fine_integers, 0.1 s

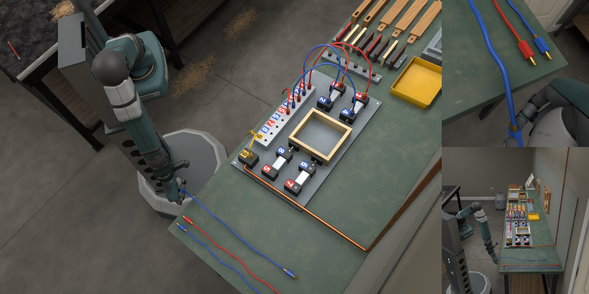R 96 -424 810, 30 29 -91, -39 -84 -39, 3, tips 18 33 107, 19 57 109, 7 45 63. Base. Camera 327 -1014 2100, -3 50 -87, 96 -22 -16
9605,-42386,81037,-26934,6342,-3224,273,1785,3322,10693,1854,5726,10890,655,4463,6319,0,0,0

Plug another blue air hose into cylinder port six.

10514,-43587,86141,-27153,5707,-3011,46,1989,5511,9344,2328,3563,9310,657,4471,6314,-2,0,0
